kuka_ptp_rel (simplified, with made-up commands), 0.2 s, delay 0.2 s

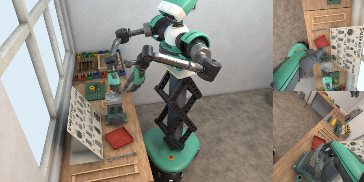R joints 79 28 -90 87 97 -50 -29, 470 37 196, 0 0 -100, 15 99 0, 14, tips 18 27 107, 19 66 108, 7 44 67, -10 41 59, -22 41 53. L joints 95 71 -72 90 -69 91 -49, 501 301 450, 32 -85 -41, 8 -41 91, 10, tips 69 -88 87, 29 -109 120, 5 -116 127, -18 -110 121, -41 -93 104. Torso joints 382. Base. Camera 838 1257 1057, -31 -77 -56, -91 40 -4

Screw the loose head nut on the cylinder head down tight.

R: PTP_REL {A1 0.46, A2 -10.25, A3 1.01, A4 -16.17, A5 4.59, A6 -17.18, A7 -25.58}
R: GRIP(12.5)
R: SET_middle({middle_x 0.0, middle_y 0.1, middle_z 1.5})
R: SET_little({little_x 1.2, little_y -1.6, little_z 2.1})
L: PTP_REL {A1 -0.12, A2 0.13, A3 -0.04, A4 0.15, A5 0.01, A6 -0.15, A7 -0.04}
L: GRIP(9.7)
SET_torso({t1 1.0})
